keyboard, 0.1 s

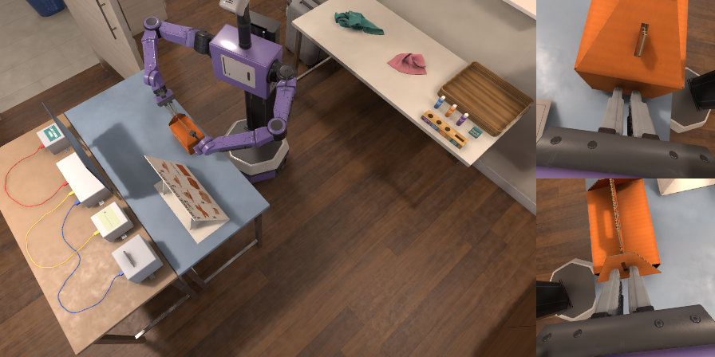R -480 1447 1094, 39 80 -46, -76 0 -65, 13. L -346 1521 935, -38 80 46, 77 0 64, 12. Base. Camera 1574, 1 90 44, 100 -1 0

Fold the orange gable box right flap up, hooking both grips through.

R> d2 r1 s3
